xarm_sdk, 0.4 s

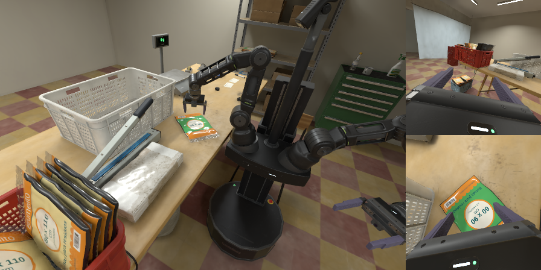R 16 -506 108, -38 -17 -91, -39 92 0, 110. L 473 293 203, 63 -78 -7, -78 -62 -8, 110. Camera 958 -8 712, -73 -33 -59, -46 88 8
right.set_servo_cartesian([15.6, -506.4, 108.3, -179.8, -24.6, -157.0])
right.set_gripper_position(850)
left.set_servo_cartesian([472.9, 293.3, 203.4, -131.6, -84.0, -99.6])
left.set_gripper_position(850)

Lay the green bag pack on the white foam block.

right.set_servo_cartesian([7.8, -502.4, 71.9, -180.1, -25.1, -157.2])
left.set_servo_cartesian([472.8, 293.5, 203.4, -131.5, -84.0, -99.8])
